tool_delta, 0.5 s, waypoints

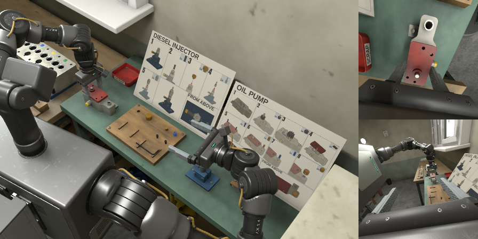R 6 896 747, -82 7 57, 57 -2 82, 110. L -375 1121 1189, 0 100 0, -66 0 -75, 58. Camera 1191, -1 74 67, 100 1 0

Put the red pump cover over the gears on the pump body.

R500499499 L500500505500500500515
